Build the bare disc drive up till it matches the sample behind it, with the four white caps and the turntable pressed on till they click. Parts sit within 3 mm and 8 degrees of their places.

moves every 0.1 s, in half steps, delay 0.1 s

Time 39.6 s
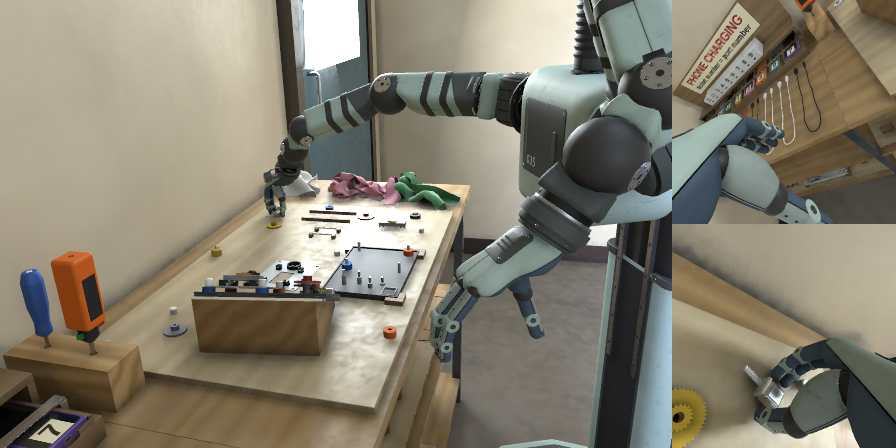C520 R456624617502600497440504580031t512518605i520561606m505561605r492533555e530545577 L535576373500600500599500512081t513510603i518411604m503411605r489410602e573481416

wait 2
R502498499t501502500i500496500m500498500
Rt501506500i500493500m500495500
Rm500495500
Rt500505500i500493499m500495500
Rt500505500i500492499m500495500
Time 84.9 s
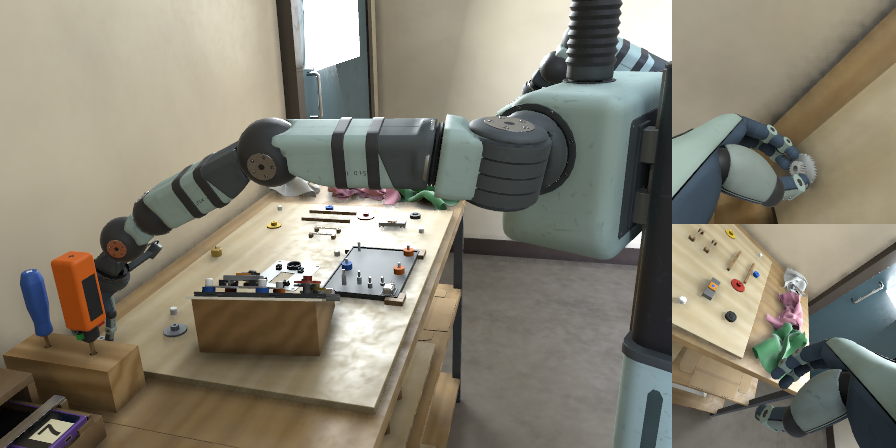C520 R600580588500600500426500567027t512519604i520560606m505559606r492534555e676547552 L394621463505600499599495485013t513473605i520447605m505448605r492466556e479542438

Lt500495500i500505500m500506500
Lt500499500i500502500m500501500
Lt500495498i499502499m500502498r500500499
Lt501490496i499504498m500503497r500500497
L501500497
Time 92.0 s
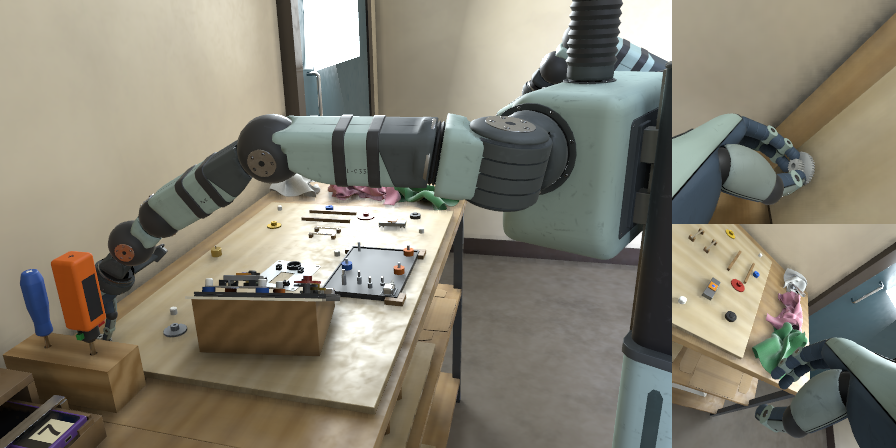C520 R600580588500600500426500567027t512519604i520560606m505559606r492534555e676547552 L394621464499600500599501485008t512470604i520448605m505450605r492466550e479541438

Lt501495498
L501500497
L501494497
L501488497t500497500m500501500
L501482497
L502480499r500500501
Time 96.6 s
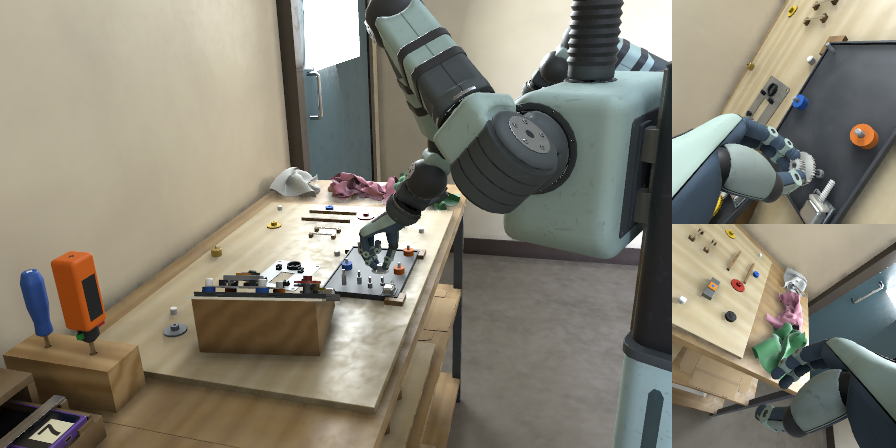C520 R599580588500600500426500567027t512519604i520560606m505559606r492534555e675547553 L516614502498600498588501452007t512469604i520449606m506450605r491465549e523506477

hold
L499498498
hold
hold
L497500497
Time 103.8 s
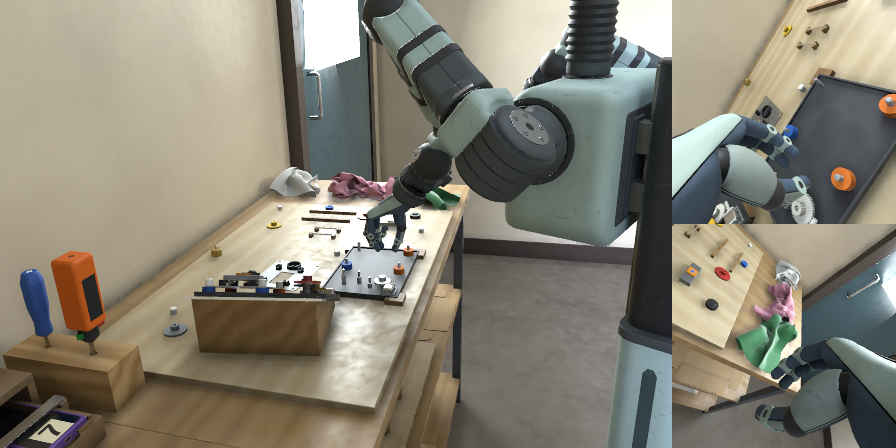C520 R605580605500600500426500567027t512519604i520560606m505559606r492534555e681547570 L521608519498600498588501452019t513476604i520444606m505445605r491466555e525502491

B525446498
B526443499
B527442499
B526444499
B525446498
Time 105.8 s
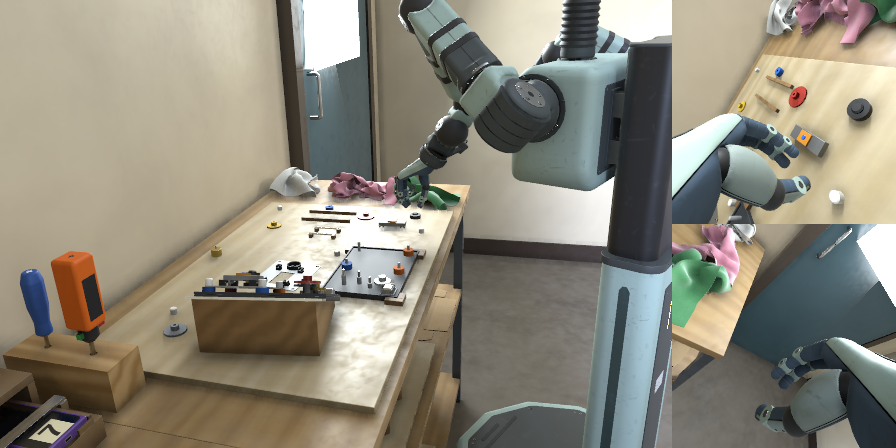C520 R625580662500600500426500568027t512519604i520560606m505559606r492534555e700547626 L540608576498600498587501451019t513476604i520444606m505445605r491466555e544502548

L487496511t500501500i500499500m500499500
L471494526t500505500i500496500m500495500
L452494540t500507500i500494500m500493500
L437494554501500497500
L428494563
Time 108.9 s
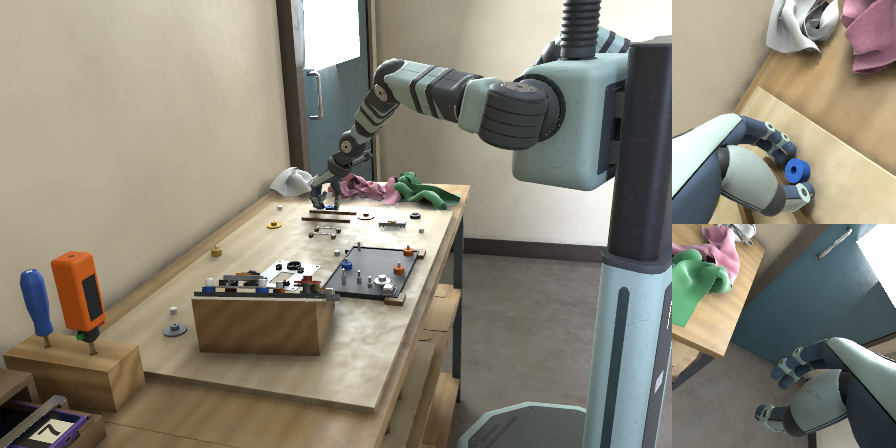C520 R625580662500600500426500568027t512519604i520560606m505559606r492534555e700547626 L488622622502600500588498453032t513483604i520439605m505438605r491466555e530536555

hold
Lt500499500i500501500m500501500
L505504494t500496500i500504500m500504500
L506500494
Lt500496500m500504500
Lt500497500i500505500m500504500
Lt500497500i500505500m500504500
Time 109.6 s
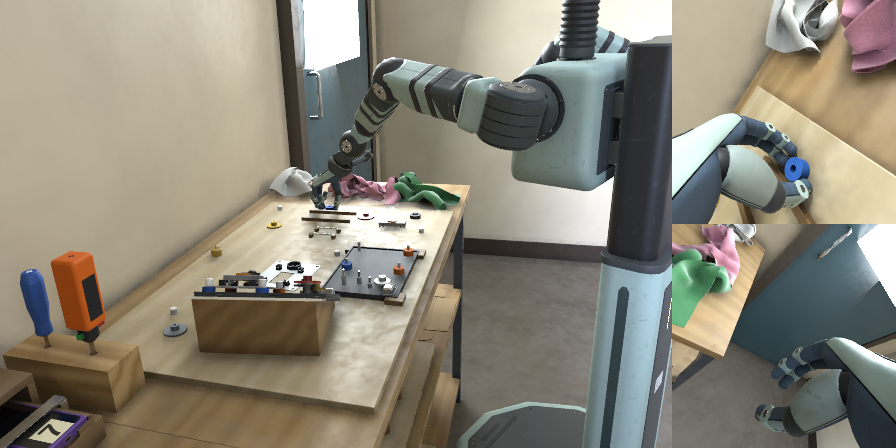C520 R625580662500600500426500568027t512519604i520560606m505559606r492534555e700547626 L489622622503600499588497453025t513479604i520441605m505443605r491466555e530535555

Lt500497500i500505500m500504500
Lt500497500i499506499m500504500
Lt500497500i499507499m500504500
Lt500497500m500504500
Lt500501500i500503500m500499500
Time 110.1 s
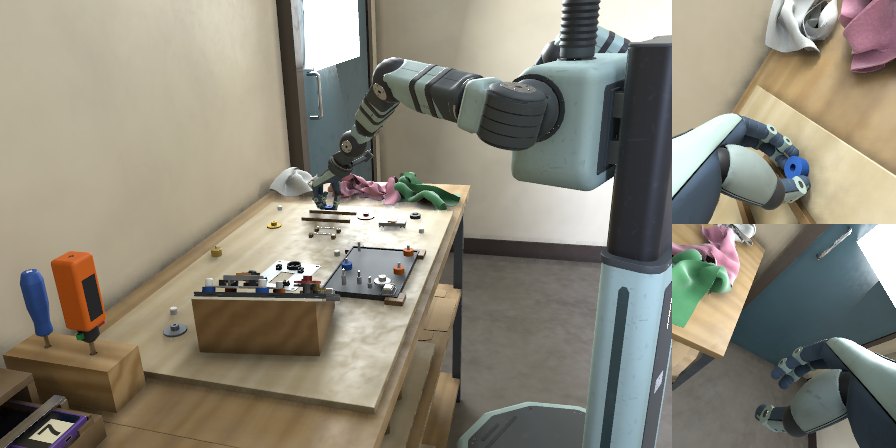C520 R625580662500600500426500568027t512519604i520560606m505559606r492534555e700547626 L489622622503600499588497453017t513476604i520446605m505448605r491466555e530535555

L501494497t500497499i500501499m500501499
L501486497t500492498i499503499m500503499r500500498
L501476497t501488497i499504499m500505498
L501470496r501500497
L501470496i499506498m499505498
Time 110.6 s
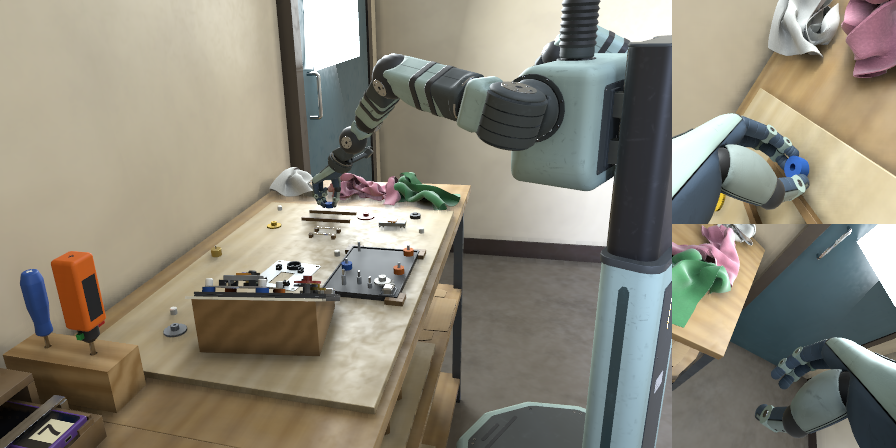C520 R625580662500600500426500568027t512519604i520560606m505559606r492534555e700547626 L489618622503600499588497453014t513474604i520446605m506448605r491466553e530532555

L499474498m499506498r500500498
L499486498r500500498
Lr500500498
hold
Lt501490497m500504498r500500498
hold
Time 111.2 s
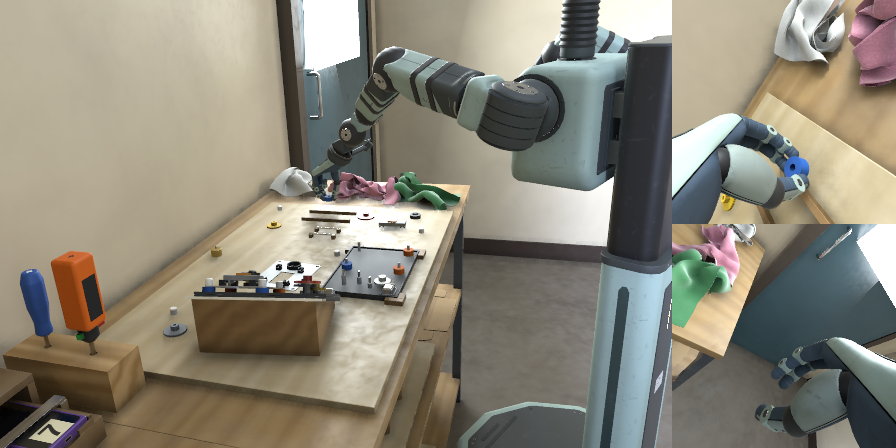C520 R625580662500600500426500568027t512519604i520560606m505559606r492534555e700547626 L489615622503600499588497453014t513474604i519447605m505449605r492466550e530530554

hold
L501498496r500499498
L503498495
hold
hold
Lr500499499
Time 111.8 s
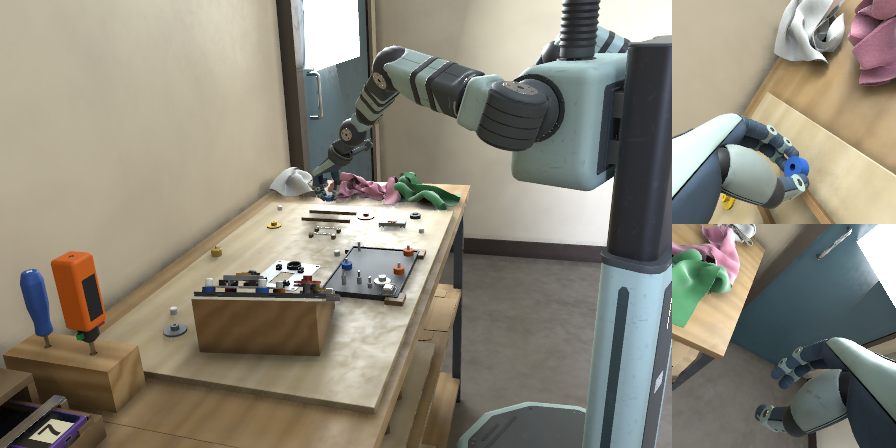C520 R625580662500600500426500568027t512519604i520560606m505559606r492534555e700547626 L489615621503600499588497453014t513474604i519447605m505449605r492465547e530529554

hold
L503496489500502500500
L506492473500504500500
L511484450500508500500e471462461
L517478427500514500500e463446443
L520474412502518499500e466436431
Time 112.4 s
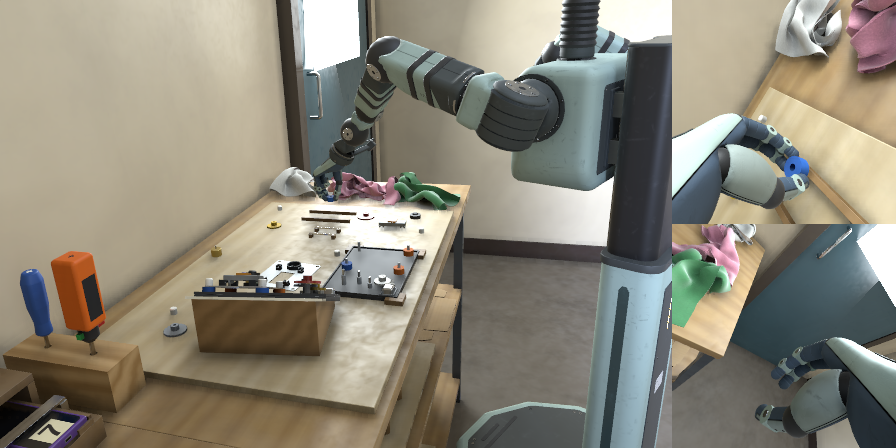C520 R625580662500600500426500568027t512519604i520560606m505559606r492534555e700547626 L491612612502600498585497447014t513474604i519447605m505449605r492464547e525521546

L522476403501518497500e469438424
L525478400499518498500e473446421
L527482399499520498500
L525488400500520500500
L524494396500520500500
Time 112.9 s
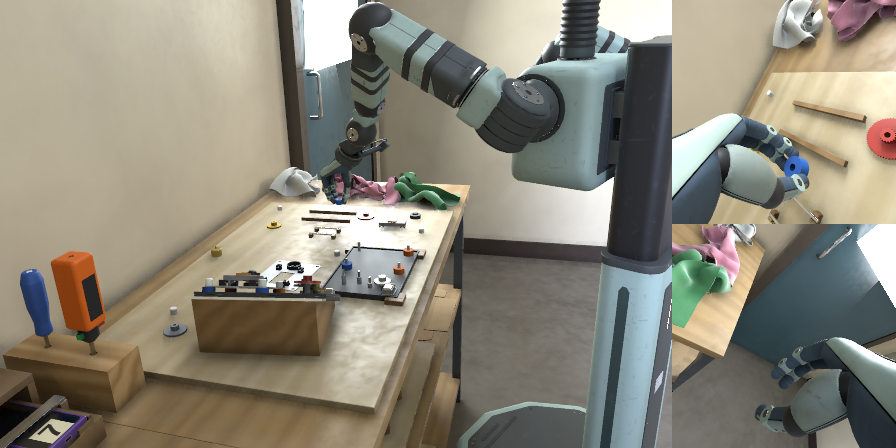C520 R625580662500600500426500568027t512519604i520560606m505559606r492534555e700547626 L498607586502600498574497433014t513474604i519447605m505449605r492464547e518506523

L524500396499520498500
L524504398499520498500
L524508398500520500500
L523510400500518500500t500490497r500499500
L522512409500516500500e486524391
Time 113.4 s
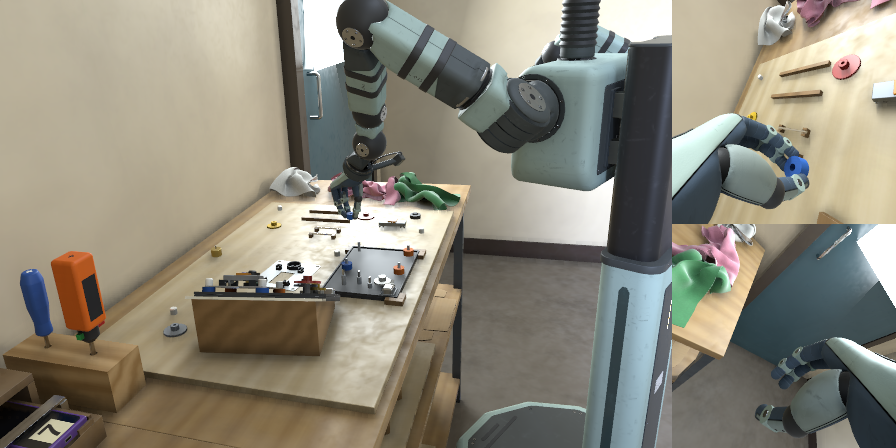C520 R625580662500600500426500568027t512519604i520560606m505559606r492534555e700547626 L504609558502600498561497421014t513474604i519447605m505449605r492464547e513505496

L519510427500514500500
L512510446500512500500
L509510463500508500500
L505508477499504498500
L503504491
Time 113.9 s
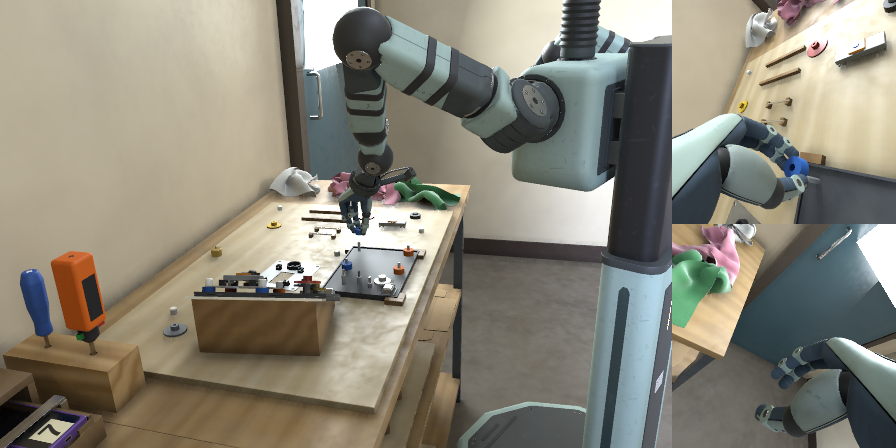C520 R625580662500600500426500568027t512519604i520560606m505559606r492534555e700547626 L507612545502600498553497415014t512474604i519447605m505449605r492463547e512511478

hold
hold
hold
L499504496
L496510495
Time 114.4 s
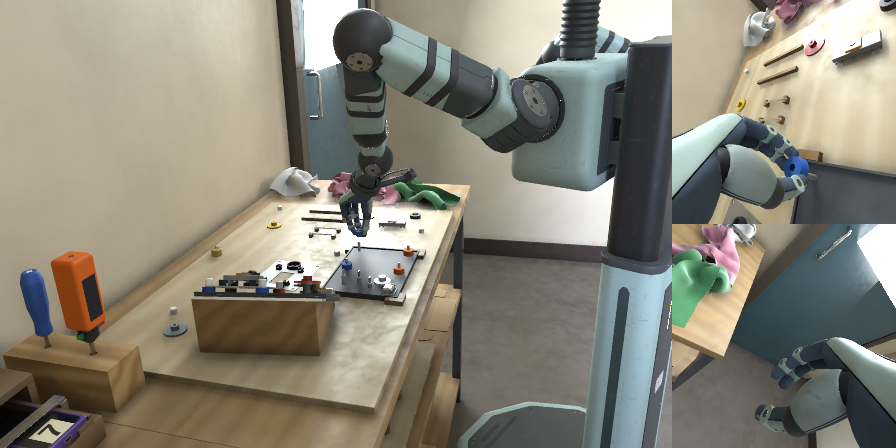C520 R625580662500600500426500568027t512519604i520560606m505559606r492534555e700547626 L507613545502600497553496415014t512474604i519447605m505449605r492463547e512511478

L496512493
L496512493
L495512497
L496510499
L498506501
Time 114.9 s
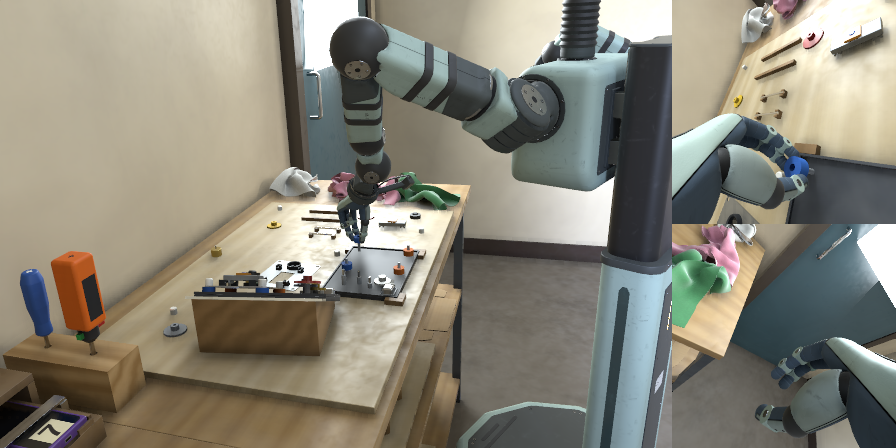C520 R625580662500600500426500568027t512519604i520560606m505559606r492534555e700547626 L506616544502600497553496415014t512474604i519447605m505449605r492463547e510514478

L501506497
L501506497
L501504497
hold
hold
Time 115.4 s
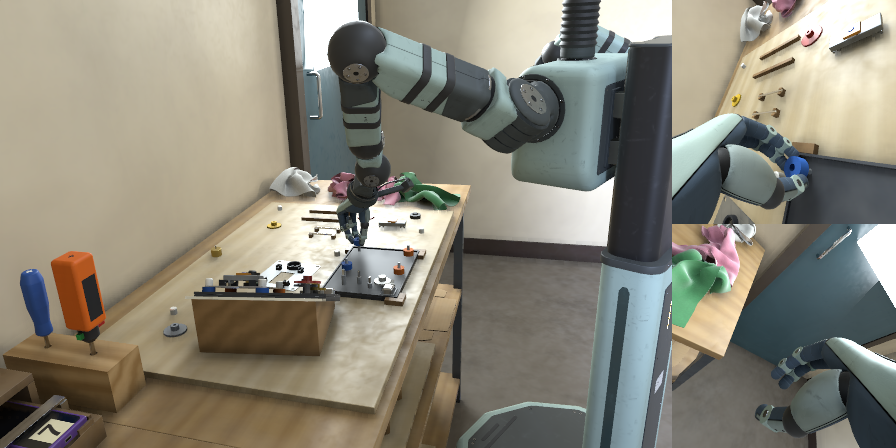C520 R625580662500600500426500568027t512519604i520560606m505559606r492534555e700547626 L506617544502600497553496415014t512474604i519447605m505449605r492463547e510515478

L501506497
L501512497
L499512498
L499510498501500502500
L499506498
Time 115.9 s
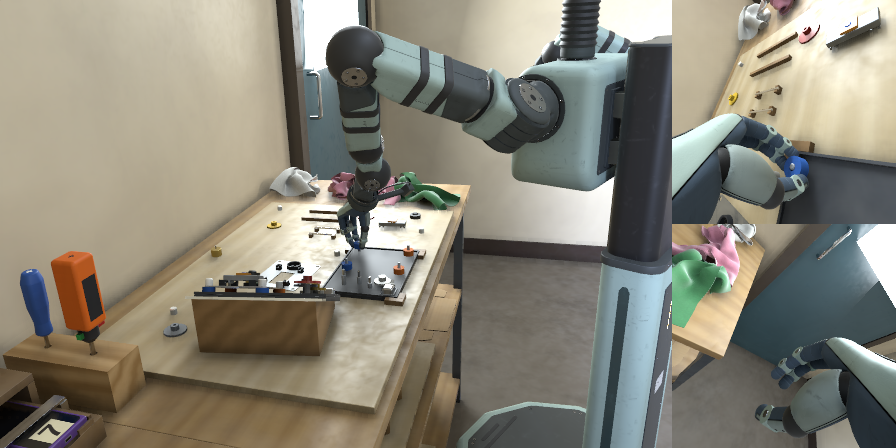C520 R625580662500600500426500568027t512519604i520560606m505559606r492534555e700547626 L506620544502600497553497415014t512474604i519447605m505449605r492463547e508517479

hold
hold
L501500497t501493498i500504499m500504499
Lt500497500i500501500m500501500
Lt500501500i500499500m500499500
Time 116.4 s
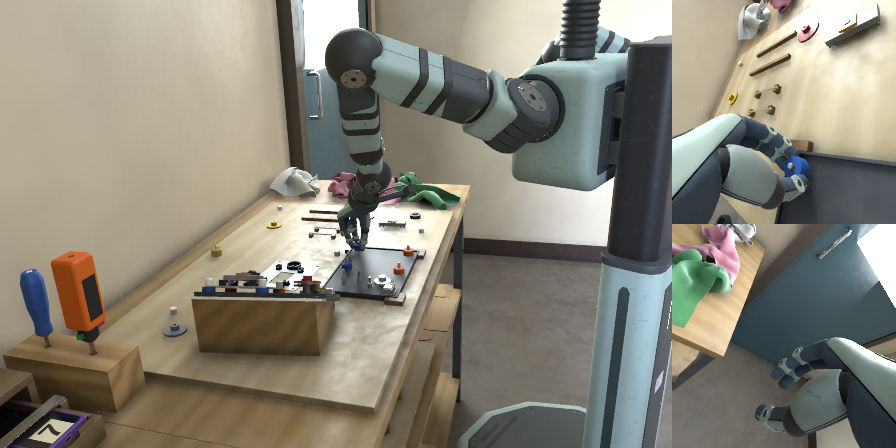C520 R625580662500600500426500568027t512519604i520560606m505559606r492534555e700547626 L506620544502600497553497415015t512475604i520446605m505448605r492463547e508517479

hold
Lt500501500i500499500
Li500499500m500499500
Lt500503500i500497500m500497500
Lt500505500i500495500m500493500r500501502
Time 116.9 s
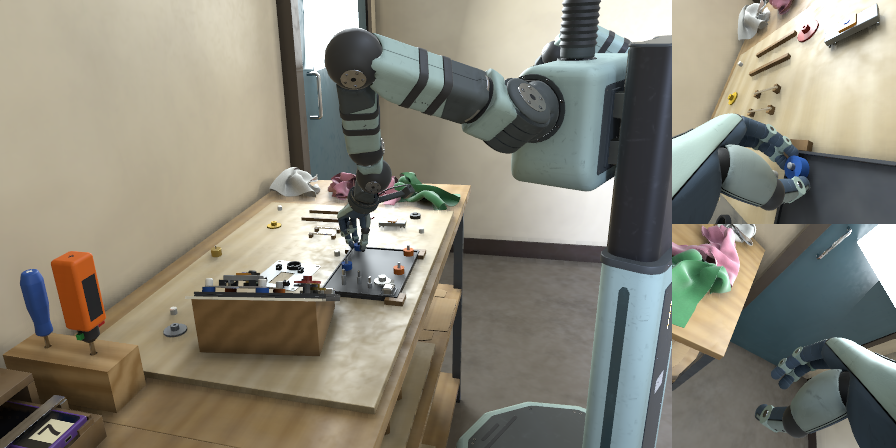C520 R625580662500600500426500568027t512519604i520560606m505559606r492534555e700547626 L506620544502600497553497415019t512477604i520444605m505446605r492463547e508517479

Lr500502505
Li500498500r500502506
Lt501501500r500502506
Lr500501504
L499496498
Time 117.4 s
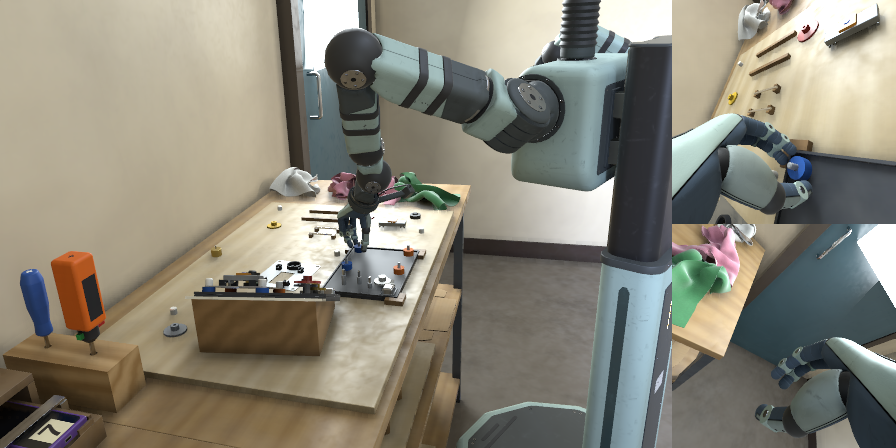C520 R625580662500600500426500568027t512519604i520560606m505559606r492534555e700547626 L506620544502600497553497415028t512481604i520440605m505440605r492466554e508517479

L499480498
L496464495500498500500r500500501
L472464486500490500500
L443476474500482500500
L420490465500474500500
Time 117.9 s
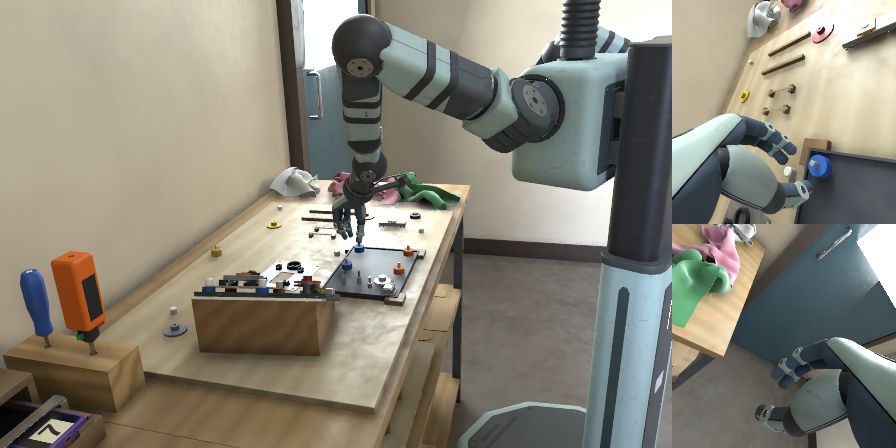C520 R625580662500600500426500568027t512519604i520560606m505559606r492534555e700547626 L499613542502600498559497419029t513481604i520440605m505440605r492466555e512512475

L409504460500468500500
L405510459500468500500e498516486
L407510458498468501500e494518489
L423506464499474503500e495510497
L441504473501480502500e495508504
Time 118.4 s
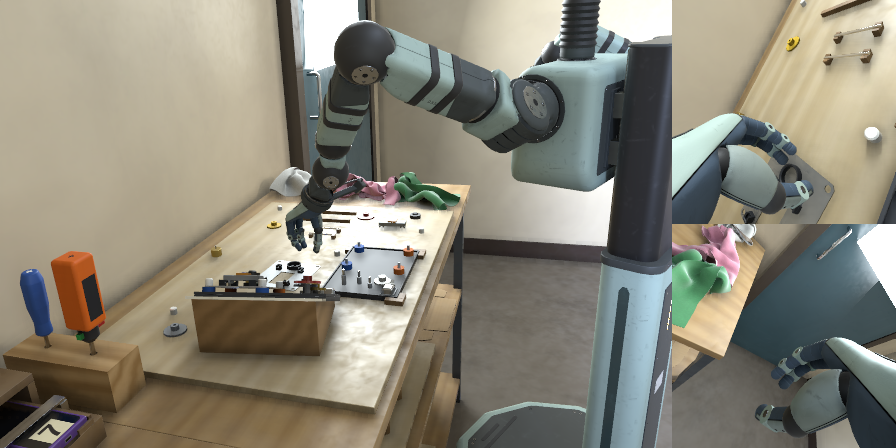C520 R625580662500600500426500568027t512519604i520560606m505559606r492534555e700547626 L475615531503600498579497439029t513481604i520440605m505440605r492466555e512515471

L458506480500486500500e494508506
L472506486498490501500e494508506
L487504492499494503500
hold
hold
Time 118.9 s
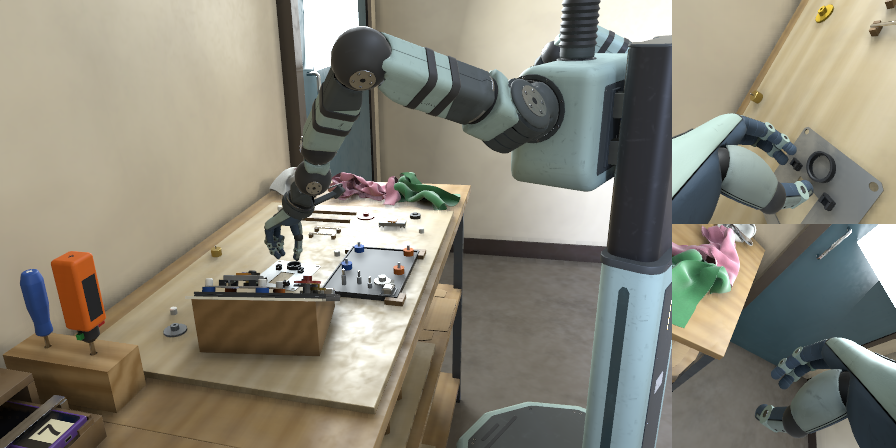C520 R625580662500600500426500568027t512519604i520560606m505559606r492534555e700547626 L469617528502600498584497446029t513481604i520440605m505440605r492466555e511517472

hold
hold
hold
L501498502
hold
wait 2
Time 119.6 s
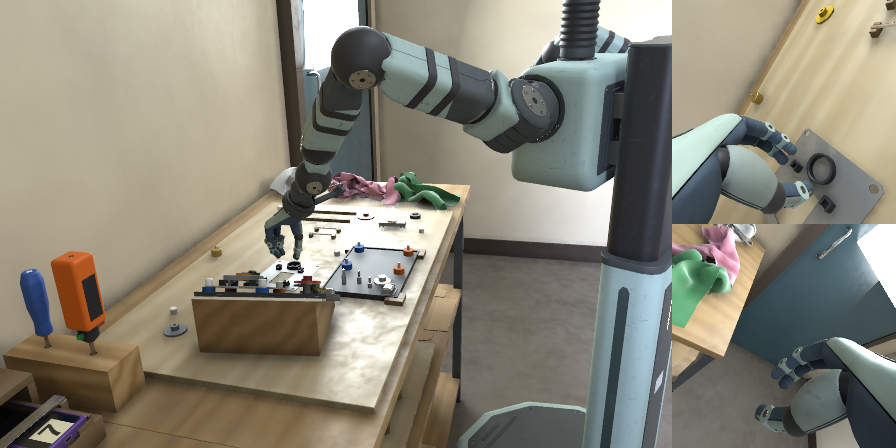C520 R625580662500600500426500568027t512519604i520560606m505559606r492534555e700547626 L469616528502600498584497446029t513481604i520440605m505440605r492466555e511517472

L505510494501500497500t500504500i500496500m500496500
L507520489t500507500i500493500m500492500
L505516490t500511500i500490500m500490500
Lt500512500i500489500m500489500
L502500499t500512500i500488500m500489500
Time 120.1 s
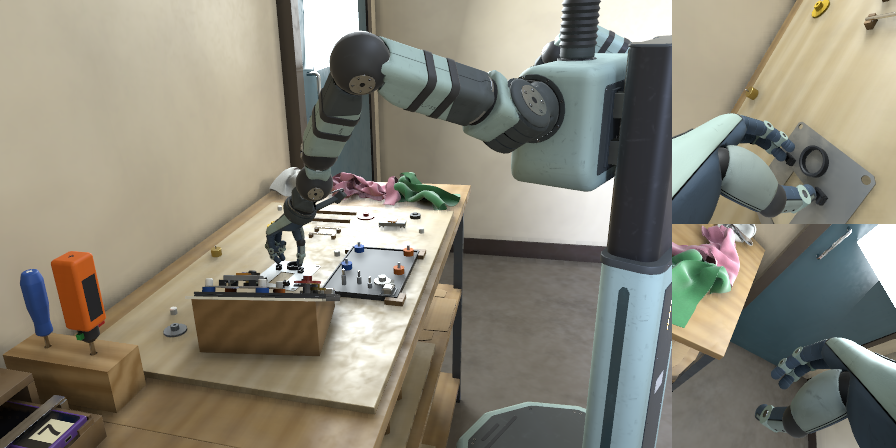C520 R625580662500600500426500568027t512519604i520560606m505559606r492534555e700547626 L469619527503600498584496445044t513489604i520432605m505432605r492466555e510518471

L502500499t500512500i500488500m500488500
hold
hold
L501500497
hold
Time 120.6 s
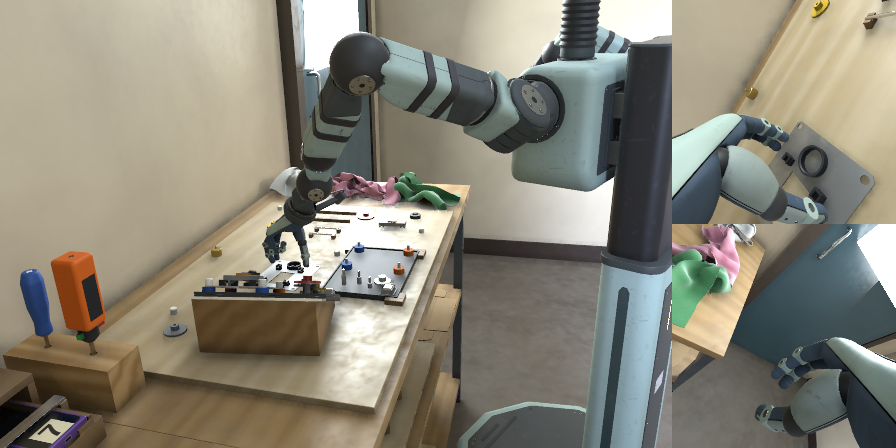C520 R625580662500600500426500568027t512519604i520560606m505559606r492534555e700547626 L469620527503600498584497445072t513503604i520419605m505419605r492466555e510519471

L502502499
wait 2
L499500498
hold
L501502497
L501506497
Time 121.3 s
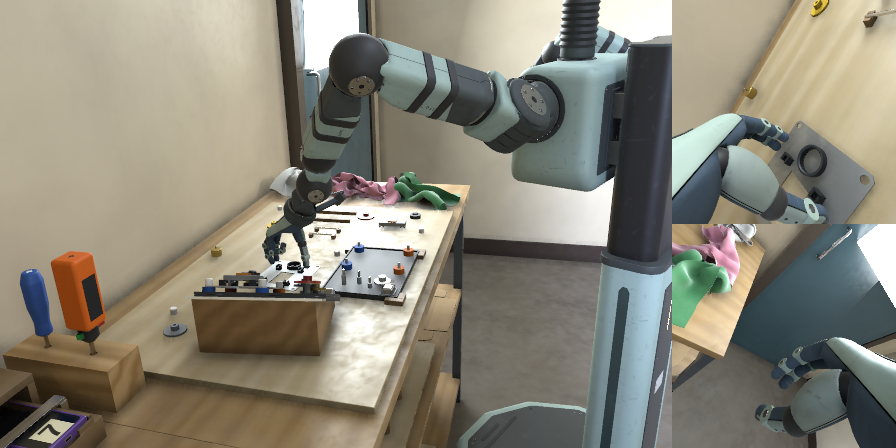C520 R625580662500600500426500568027t512519604i520560606m505559606r492534555e700547626 L469620527503600498584497445072t513503604i520419605m505418605r492466555e510519472

L501512497
L502512499
L502508499
hold
L501504497
